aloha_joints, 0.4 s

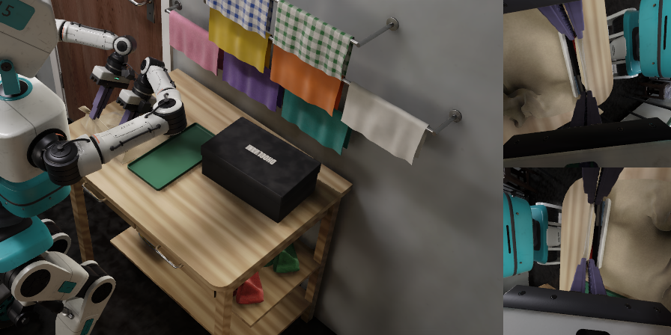R joints 94 13 -102 77 126 -94 -25, 368 -31 52, -54 3 -84, 84 -5 -55, 7. L joints 89 24 -93 82 117 -105 -31, 376 110 61, -54 3 -84, -84 4 54, 2. Torso joints 278. Base. Camera -542 -1353 1480, 55 46 -70, 69 -72 7
[1.551, 0.413, -1.615, 1.438, 2.034, -1.834, -0.546, 0.02, 1.639, 0.234, -1.784, 1.346, 2.206, -1.639, -0.444, 0.05, 0.278, 0.000, 0.000, 0.000]

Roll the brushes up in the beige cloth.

[1.533, 0.366, -1.626, 1.325, 2.049, -1.878, -0.613, 0.00, 1.616, 0.200, -1.788, 1.255, 2.212, -1.682, -0.488, 0.05, 0.282, 0.000, 0.000, 0.000]
